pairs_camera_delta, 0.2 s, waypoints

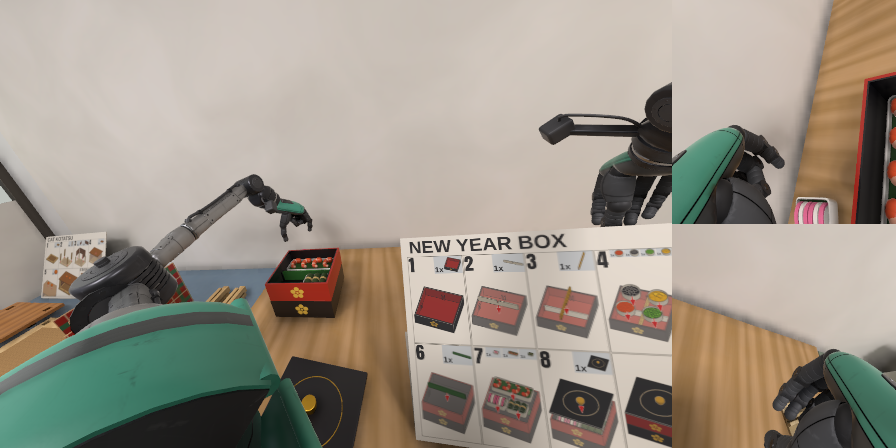R 430 -2 358, 21 87 44, 60 -47 64, 18, tips 15 30 124, 20 63 125, 3 63 126, -13 63 122, -28 66 110. L -126 29 743, 6 82 57, -83 36 -43, 49, tips 15 -3 125, 15 -90 126, 7 -43 75, -10 -40 66, -21 -39 59. Base. Head 57 17. Camera 447, -17 -90 -39

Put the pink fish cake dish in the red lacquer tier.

R: position x=+0 y=+0 z=+0 grip=-1 thumb thumb_x=+0 thumb_y=+0 thumb_z=+0 index index_x=+0 index_y=+0 index_z=+0 ring ring_x=+0 ring_y=+0 ring_z=+0 little little_x=+0 little_y=+0 little_z=+0 | L: position x=-7 y=-2 z=+23 rotation rx=+3.6 ry=+7.3 rz=+5.7 grip=-1 thumb thumb_x=+0 thumb_y=+0 thumb_z=+0 index index_x=+0 index_y=+0 index_z=+0 middle middle_x=+0 middle_y=+0 middle_z=+0 ring ring_x=+0 ring_y=+0 ring_z=+0 little little_x=+0 little_y=+0 little_z=+0 | head pan=-0.1 tilt=+0.0
